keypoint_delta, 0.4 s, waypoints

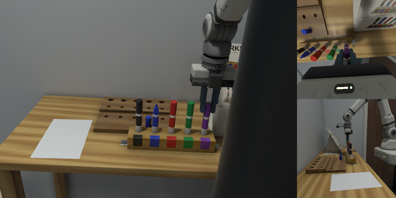R 180 337 668, 0 100 -1, 100 0 -2, 18. Base. Camera 463, 2 43 90, 100 -4 0

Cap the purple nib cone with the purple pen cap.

R500510499519500500483500500
